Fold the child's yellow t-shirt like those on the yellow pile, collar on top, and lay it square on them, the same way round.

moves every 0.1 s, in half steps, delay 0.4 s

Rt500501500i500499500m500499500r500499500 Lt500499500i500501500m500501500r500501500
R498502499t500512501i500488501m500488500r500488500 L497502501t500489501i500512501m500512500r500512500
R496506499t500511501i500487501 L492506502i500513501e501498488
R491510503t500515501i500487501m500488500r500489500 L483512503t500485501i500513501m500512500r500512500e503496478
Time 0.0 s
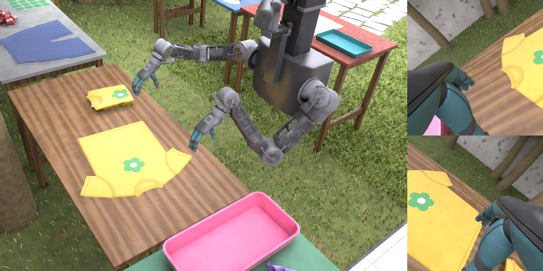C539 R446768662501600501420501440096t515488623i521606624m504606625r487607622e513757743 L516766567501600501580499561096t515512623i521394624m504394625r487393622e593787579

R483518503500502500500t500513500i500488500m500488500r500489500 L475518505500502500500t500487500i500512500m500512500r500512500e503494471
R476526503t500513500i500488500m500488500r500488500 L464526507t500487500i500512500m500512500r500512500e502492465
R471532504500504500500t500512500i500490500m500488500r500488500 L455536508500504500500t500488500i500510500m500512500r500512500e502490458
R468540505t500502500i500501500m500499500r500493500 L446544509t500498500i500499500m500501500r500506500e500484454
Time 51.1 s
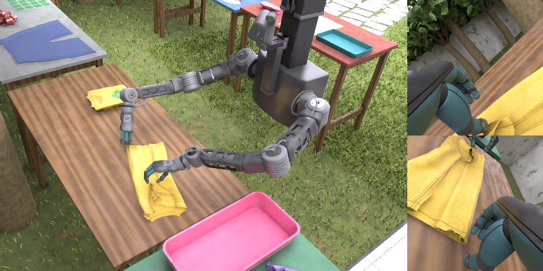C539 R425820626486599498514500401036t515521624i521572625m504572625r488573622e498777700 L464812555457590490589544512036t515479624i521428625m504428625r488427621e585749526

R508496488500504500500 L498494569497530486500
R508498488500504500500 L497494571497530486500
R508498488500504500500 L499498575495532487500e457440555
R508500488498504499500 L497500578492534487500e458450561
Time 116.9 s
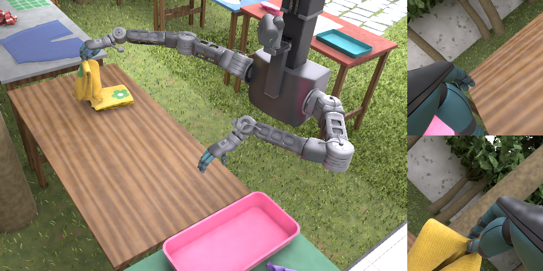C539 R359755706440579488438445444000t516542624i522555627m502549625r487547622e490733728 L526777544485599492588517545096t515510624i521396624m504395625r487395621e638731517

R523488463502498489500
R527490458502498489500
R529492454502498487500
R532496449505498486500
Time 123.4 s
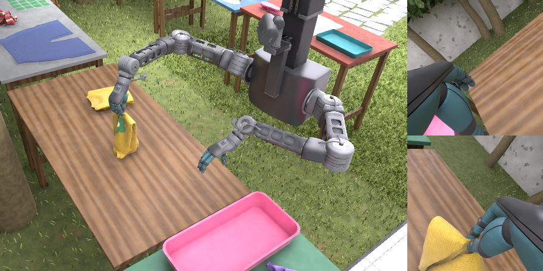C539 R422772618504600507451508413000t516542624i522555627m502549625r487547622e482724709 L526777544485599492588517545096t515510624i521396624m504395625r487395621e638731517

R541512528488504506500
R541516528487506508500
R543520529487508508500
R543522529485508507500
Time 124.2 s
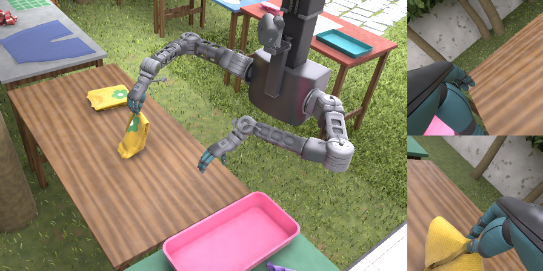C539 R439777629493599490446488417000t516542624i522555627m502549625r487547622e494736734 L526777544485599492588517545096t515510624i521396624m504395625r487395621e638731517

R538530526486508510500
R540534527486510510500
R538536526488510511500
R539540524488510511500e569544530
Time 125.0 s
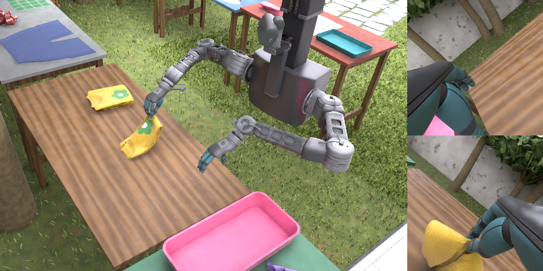C539 R455789639477594473440465428000t516542624i522555627m502549625r487547622e517752751 L526777544485599492588517545096t515510624i521396624m504395625r487395621e638731517

R532542520488510511500e583548503
R531540519489508512500e580540500
R523534516492506509500e566532497
R515524510495504507500e544522496
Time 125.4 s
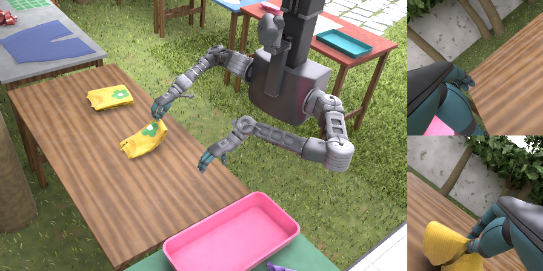C539 R461798644467588466439452437000t516542624i522555627m502549625r487547622e533763755 L526777544485599492588517545096t515510624i521396624m504395625r487395621e638731517

R508520510497504505500e512488508
R506518512497504505500e479450520
R511522512498504503500e451422525
R513520509497502505500e435412521
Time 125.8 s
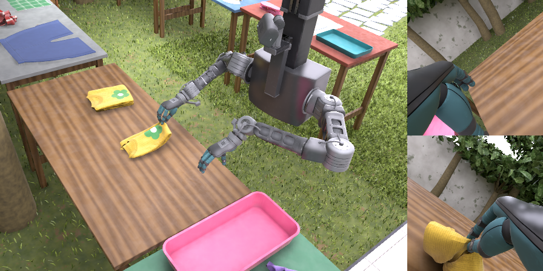C539 R467805647459583462439444444000t516542624i522555627m502549625r487547622e549772755 L526777544485599492588517545096t515510624i521396624m504395625r487395621e638731517

R513520506494502505500e427414511
R511520505494504505500e426428498
R513520506494506505500e429440490
R513520506494504505500e434452483
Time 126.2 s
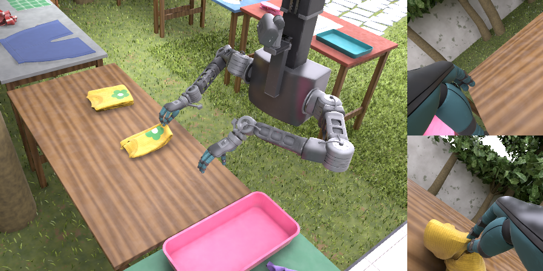C539 R469809649455581461440441446000t516542624i522555627m502549625r487547622e547764758 L526777544485599492588517545096t515510624i521396624m504395625r487395621e638731517

R511518505494502505500e444464483
R507512505497502505500e458478483
R505508503e474486489
R503504502e484492491
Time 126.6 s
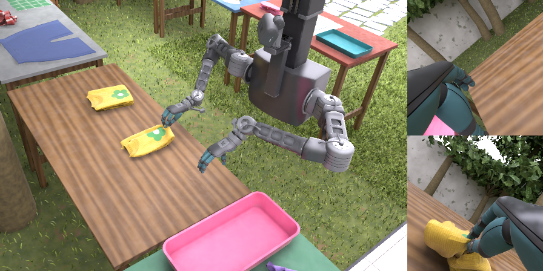C539 R471813650451577459441436451000t516542624i522555627m502549625r487547622e533749759 L526777544485598492588517545096t515510624i521396624m504395625r487395621e638731517

hold
R500500500
hold
hold
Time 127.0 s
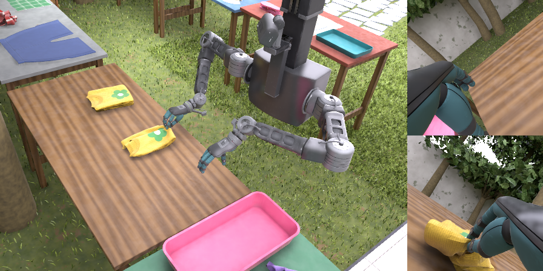C539 R473815651448574458442433453000t516542624i522555627m502549625r487547622e523744756 L526777544485599492588517545096t515510624i521396624m504395625r487395621e638731517

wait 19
L499500504t500495501i500507501m500507500r500507500
L499502509499500502500t500489501i500516501m500513500r500513500
L496504517498502503500t500487501m500513501r500513500
L496504524498504506500t500489500i500512500m500513500r500512500
L495506533497504508500t500491499i500512500m500512500r500513500
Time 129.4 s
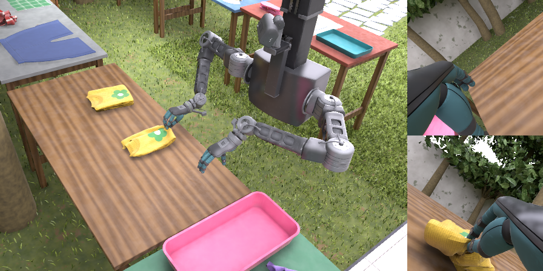C539 R473815651448575458442433453000t516542624i522555627m502549625r487547622e523743756 L526777544485599492588517545096t515510624i521396624m504396625r487395621e638731517

L493508542496504509500t500490500i500505500m500512500r500512500
L491512552495506511500t500490500i500505500m500505500r500505500
L488514557494506513500t500496500i500503500m500504500r500503500e469512506
L486518566494508515500t500497500e464516507
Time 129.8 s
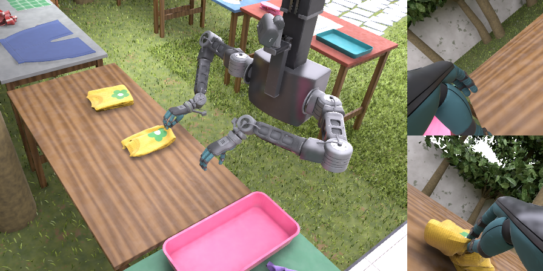C539 R473815651448575458442433453000t516542624i522555627m502549625r487547622e523743756 L525777547481598491588520544068t515496625i521413625m504412625r487411621e637732517

L485520572493508517500r500502500e460522509
Re503502502 L484522576493508517500t501489498i500506499m500504499e455530513
L482526575493508517500t500497500i500503500m500501500e452532513
L481524574493510517500t500501500i500499500
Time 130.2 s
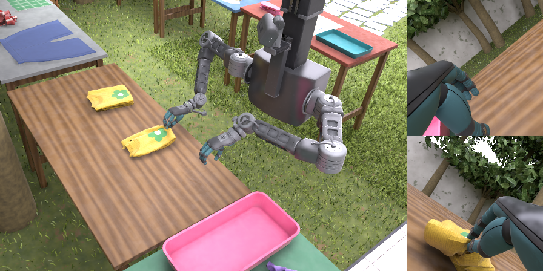C539 R473815651448575458442433453000t516542624i522555627m502549625r487547622e523743756 L523780558473596488587529539051t515487625i521420625m504420625r487420621e632734518

L480528571493510517500t499504501m500498501
L479526573493508517500
L479530573493508517500t500501500e445540530
L478530575494508520500e446538533
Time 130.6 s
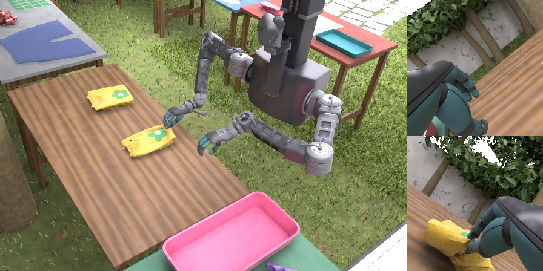C539 R473815651448575458442433453000t516542624i522555627m502549625r487547622e523743756 L519784573461591486585542532042t515481624i521425625m504423625r487421621e623740521

L479534573494510520500e448538537
L479538573496510519500e450542541
L478538575496510519500
L476540573496510519500
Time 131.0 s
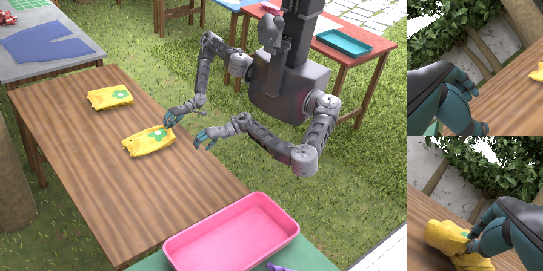C539 R473815651448575458442433453000t516542624i522555627m502549625r487547622e523743756 L514789588449585484581553525048t515485625i521422625m504421626r487421621e612748526

L476542573496508519500
L476544571496508519500e460544555
L475544568495510518500e461536556
L471544563494510520500e473544554
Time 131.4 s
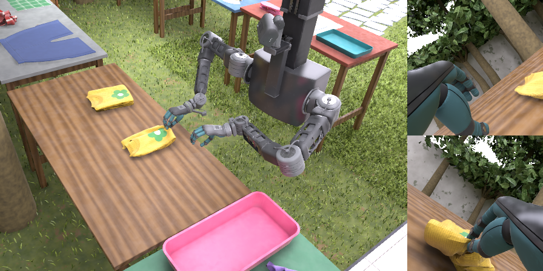C539 R473815651448575458442433453000t516542624i522555627m502549625r487547622e523744756 L510796604437576486574565518048t515485624i521422625m504421626r487421621e602757534

L469544559496510519500e490566554
L467542555498508518500e506578555
L466538549498508518500e513578555
L466534542499508516500e513566552
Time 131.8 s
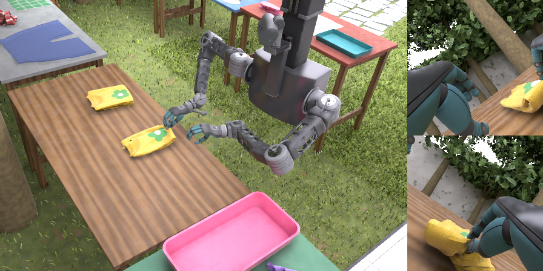C539 R473815651448575458442433453000t516542624i522555627m502549625r487547622e523743756 L504805618426566488565575511048t515485624i521422625m504421626r487421621e594766545

L469532534498506513500e510552548
L475526526499504512500e511542544
L478522521500504510500e512536540
L481518516500504507500e510528531
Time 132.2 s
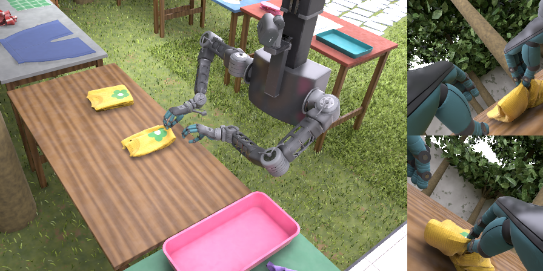C539 R473815651448575458442433453000t516542624i522555627m502549625r487547622e523743756 L497813630418556491555583506048t515485624i521422625m504421626r487421621e594780557

L485514511498502506500e505520525
L490510508499502504500e505516518
L494506505e508514513
hold
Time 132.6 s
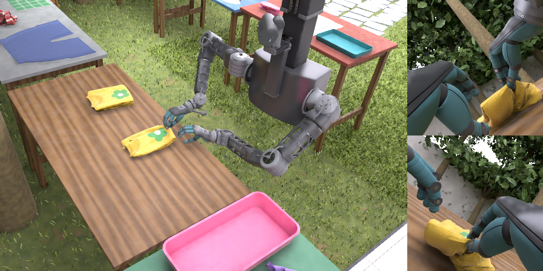C539 R473815651448575458442433453000t516542624i522555627m502549625r487547622e523743756 L492818635413549493549587504048t515485624i521422625m504421626r487421621e596790566

L500500500
hold
hold
hold
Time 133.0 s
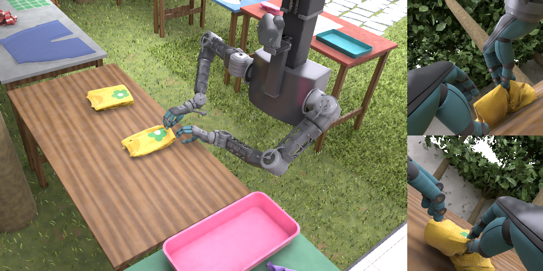C539 R473815651448575458442433453000t516542624i522555627m502549625r487547622e523743756 L490820637412547493547588503048t515485624i521422625m504421626r487421621e598794570

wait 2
L494500501
L488502499e505508511
L478502500e508516520
L474502499e507518525
L470500498e505516528
L468500497501500503500e504514529
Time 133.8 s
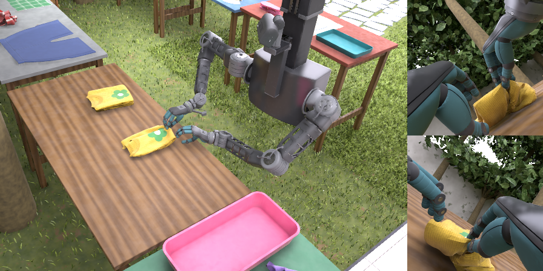C539 R473815651448575458442433453000t516542624i522555627m502549625r487547622e523743756 L489820637412547494547588503048t515485624i521422625m504421626r487421621e598794571

L468502497e501512530
L470502498e501510530
L477500499e500508524
L484502499e501506516
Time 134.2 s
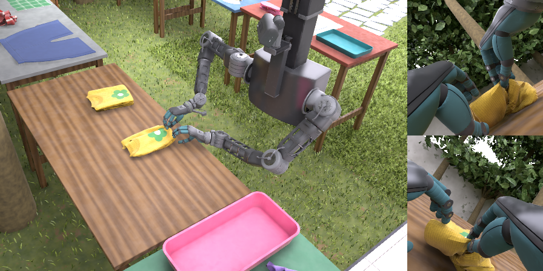C539 R473815651448575458442433453000t516542624i522555627m502549625r487547622e523743756 L484820636412548493547588503048t515485624i521422625m504421626r487421621e599797575

Le502504508
hold
hold
hold
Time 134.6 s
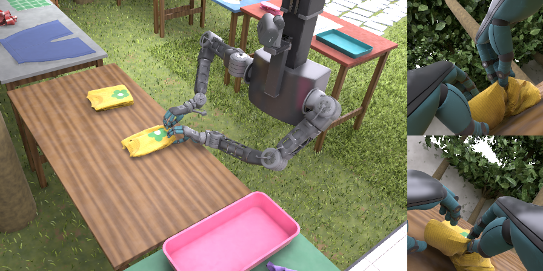C539 R473815651448575458442433453000t516542624i522555627m502549625r487547622e523743756 L478821636412547494547588504048t515485624i521422625m504421626r487421621e600799581

Lt500496500i500503500m500504500r500503500
L500498500t500495500i500505500m500506500r500505500
Lt500495500r500505500e507506505
L500498500t500495500i500505500m500506500r500505500
Lt500496500i500505500m500506500r500505500
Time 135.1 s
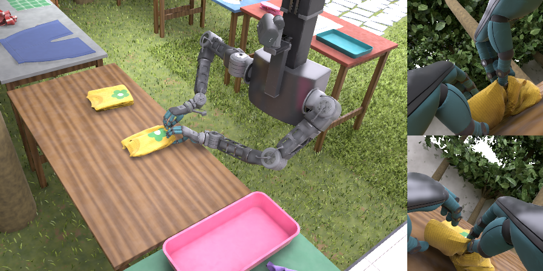C539 R473815651448575458442433453000t516542624i522555627m502549625r487547622e523743756 L477821636412547494547588504048t515485624i521422625m504421626r487421621e600800582

Lt500496500i500505500m500506500r500505500
Lt500496500i500505500m500506500r500505500
Lt500495500i500505500m500506500r500505500
Lt500495500i500505500m500506500r500505500
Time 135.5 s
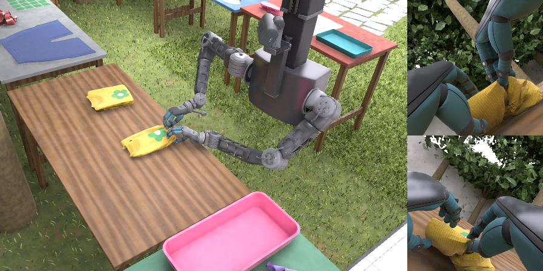C539 R473815651448575458442433453000t516542624i522555627m502549625r487547622e523744756 L478821636412547493547588504036t515479624i521428625m504429626r487427621e601800583

Lt500495500i500505500m500506500r500505500
Lt500495500i500505500m500506500r500505500
Lt500495500i500505500m500506500r500505500
Lt500495500i500505500m500506500r500505500
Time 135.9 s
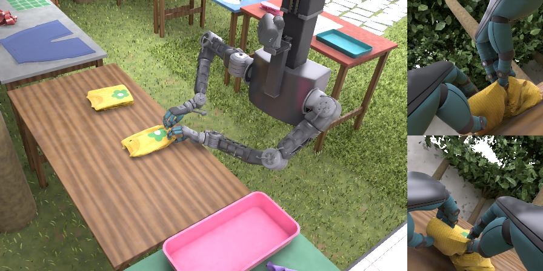C539 R473815651448575458442433453000t516542624i522555627m502549625r487547622e523743756 L477821636412547493547588504026t515475625i521433625m504435626r487433621e601800583

Lt500494500i500505500m500506499r500505500
Lt500494500i500506500m500506499r500505500
Lt500493499i500506499m500506499r500505500
Lt500492499i500507499m500506499r500505500
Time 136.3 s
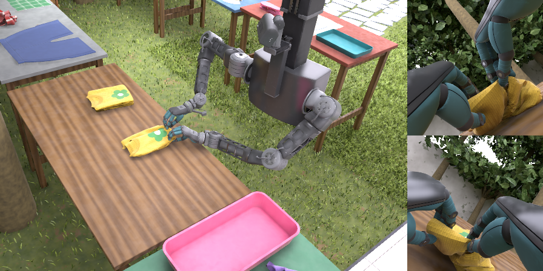C539 R473815651448575458442433453000t516542624i522555627m502549625r487547622e523743756 L477821636412547493547588504012t515469625i521440626m504443626r487440622e601800583

Lt500496499i500507499m500507499r500505500
Lr500505500
Li499507498m500503498r500505500
Lt501488497i499505498m500504497
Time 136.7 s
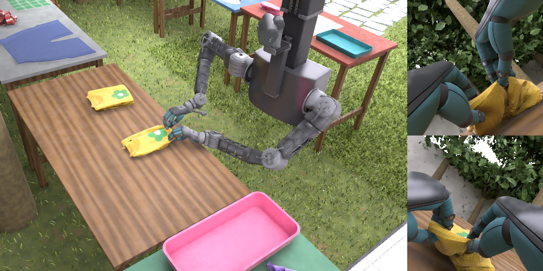C539 R473815651448575458442433453000t516542624i522555627m502549625r487547622e523743756 L477821636412547494547588504006t515467625i522444626m504447627r487446622e601800583

Lt502471490i498513494m501509495
Lt505458480i497521490m501514493
Lt507453474i497526486m502516491
L500500500
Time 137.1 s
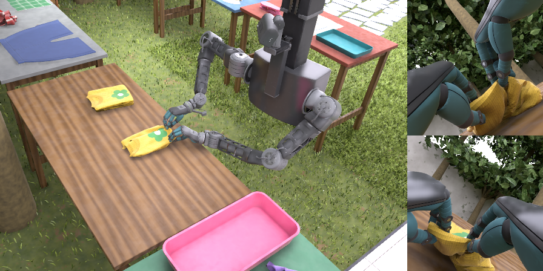C539 R473815651448575458442433453000t516542624i522555627m502549625r487547622e523743756 L477821636412547494547588504005t515469626i522447626m504450627r487452622e601800583

hold
L500498500e507506507
Le510508507
hold
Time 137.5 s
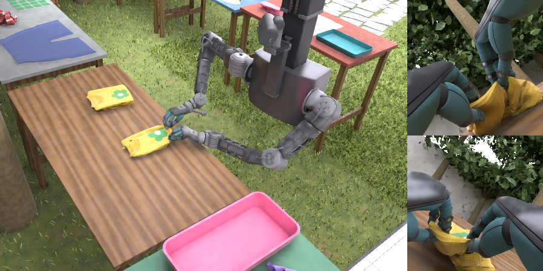C539 R473815651448575458442433453000t516542624i522555627m502549625r487547622e523744756 L477821636412547494547588504002t515466625i522448626m504449627r487453622e600800583

L500498500
hold
L500496500
hold
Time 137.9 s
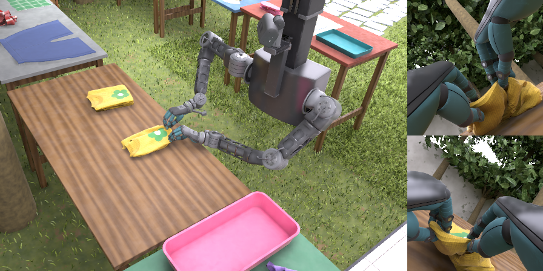C539 R473815651448575458442433453000t516542624i522555627m502549625r487547622e523743756 L477820636412547494547588504002t514465625i522448626m502449627r487453622e602801584

hold
L500498500
hold
L500498500
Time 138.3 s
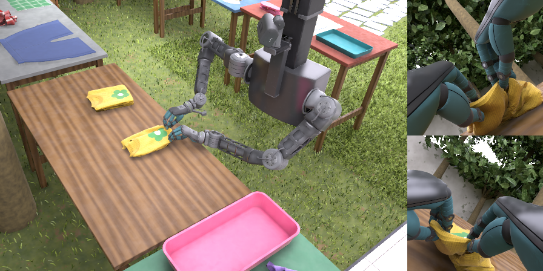C539 R473815651448575458442433453000t516542624i522555627m502549625r487547622e523743756 L477820636412547494547588504002t514465625i522448626m502449627r487453622e602801584

hold
hold
hold
hold
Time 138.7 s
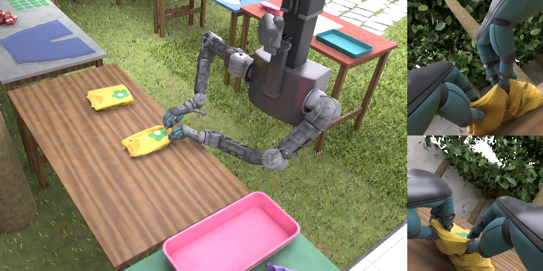C539 R473815651448575458442433453000t516542624i522555627m502549625r487547622e523743756 L477819636412547493547588504002t514465625i522448626m502449627r487453622e602801584

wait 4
Rt504537479i496474487m503490494r500503501
Rt501512494i498495497m502505499r499511502
Rt499480501i499519500m502525501r499526501
Rt499469500i499524498m502529500r499532500
Rt500464500i499525498m502527499r501524499
Rt500480499i499514498m501514499r501512498
Rt500494500i500505500m501505500r501504499
hold
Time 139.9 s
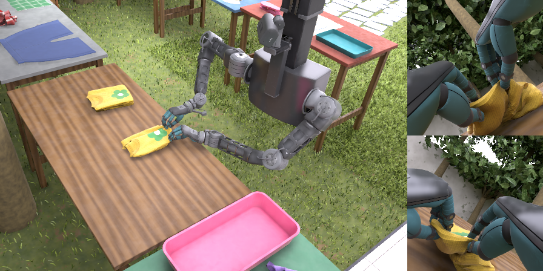C539 R473815651448575458442433453011t515537624i522563627m503563626r486564623e523743756 L477819636412547493547588504002t514465625i522448626m502449627r487453622e602801584

Rm500499500
Rt500501500i500499500
hold
hold
hold
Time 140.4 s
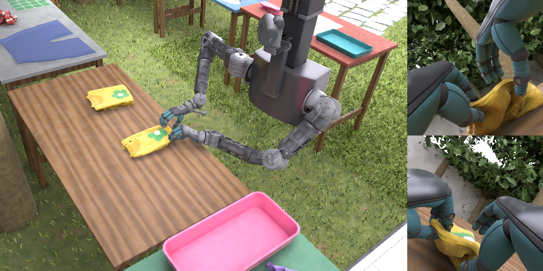C539 R473815651448575458442433453057t515511625i521583626m504582625r487582622e523743756 L477819636412547493547588504002t514465625i522448626m502449627r487453622e602801584

hold
R502500501e495496497
R503500502499500502500e491492496
R505500506e491488496
R509502511496500502500e496488499 L500500500
R513500516495500504500e498488499
R515502520497500505500e503488502
R514502522495502507500e503492502
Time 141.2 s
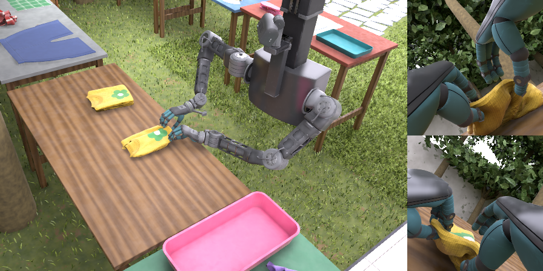C539 R473815651448574458443433453055t515512624i521582625m504582625r488582622e522743756 L477819636412547493547588504002t514465625i522448626m502449627r487453622e602801584

R511502522495502507500e499488502
R509502523495502507500e497488501
R505504525495502507500e492488497
R502506528494502505500e489490495
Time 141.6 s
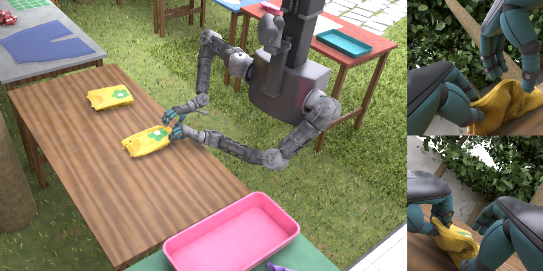C539 R476815655446571456445430455055t515512624i521582625m504582625r488582622e522740756 L477819636412547493547588504002t514465625i522448626m502449627r487453622e602801584

R500510532494502505500e482488490
R496510531495502507500e480492491
R491510528495504507500e477494487
R487510525495502507500e477500487
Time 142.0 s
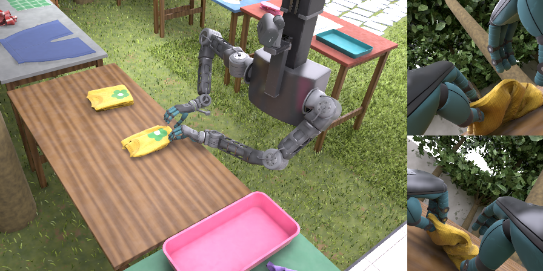C539 R477816659442567454447426458055t515512624i521582625m504582625r488582622e522738756 L477819636412547493547588504002t514465625i522448626m502449627r487453622e602801584

R487510523495502507500e477502487
R486510520495502507500e477502487
R490508515497500505500e477506487
R492506512497500505500e482502488
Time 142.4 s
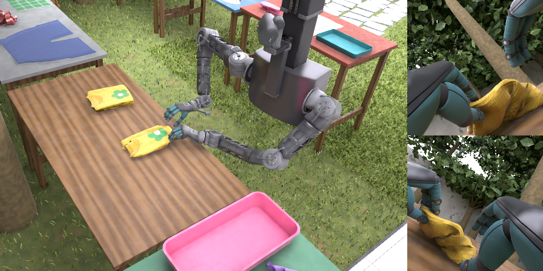C539 R476818665438563452450422462055t515512624i521582625m504582625r488582622e518736754 L477819636412547493547588504002t514465625i522448626m502449627r487453622e602801584

R494506508e484500491
R497504505e488500492
hold
hold
